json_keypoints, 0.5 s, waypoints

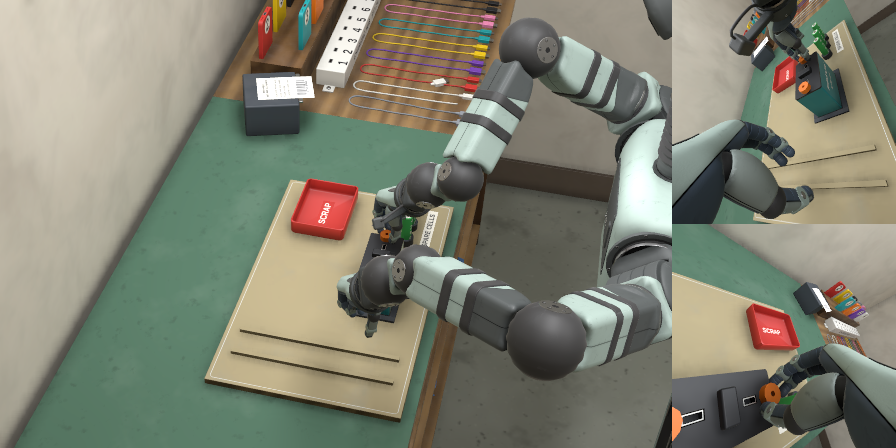R 477 -47 964, 0 -1 -100, 59 -80 1, 16, tips 13 25 104, 20 54 106, 5 53 105, -8 34 55. L 471 198 1000, 0 0 -100, -57 82 0, 34, tips 13 -16 104, 20 -62 105, 5 -62 105, -8 -34 55. Base. Camera 265 1357 2236, 16 -73 -66, -97 -23 2
{"right": {"points": [476.8, -46.5, 1084.1, 466.7, -33.1, 964.0, 488.0, -61.8, 964.3], "thumb": [12.5, 25.0, 104.3], "index": [20.4, 54.1, 106.0], "middle": [5.3, 52.7, 104.9], "ring": [-8.3, 34.0, 55.0]}, "left": {"points": [470.6, 197.4, 1120.1, 455.2, 219.7, 1000.1, 486.0, 175.8, 1000.0], "thumb": [12.8, -16.0, 104.2], "index": [19.6, -62.2, 105.2], "middle": [5.4, -62.2, 105.2], "ring": [-8.3, -33.9, 55.5]}, "base": [0.0, 0.0, 0.000]}

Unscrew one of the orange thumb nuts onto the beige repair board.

{"right": {"points": [477.7, -46.6, 1083.0, 471.2, -39.5, 962.9, 484.6, -54.3, 963.0], "thumb": [14.1, 34.7, 102.0], "index": [19.1, 44.8, 103.6], "middle": [5.4, 49.5, 103.8], "ring": [-8.3, 34.0, 50.9]}, "left": {"points": [470.7, 197.6, 1120.1, 455.3, 219.7, 1000.1, 486.0, 176.0, 1000.0], "thumb": [12.9, -15.2, 104.4], "index": [20.1, -62.5, 105.4], "middle": [5.4, -62.4, 105.3], "ring": [-9.1, -33.8, 55.6]}, "base": [-0.2, -0.1, 0.000]}
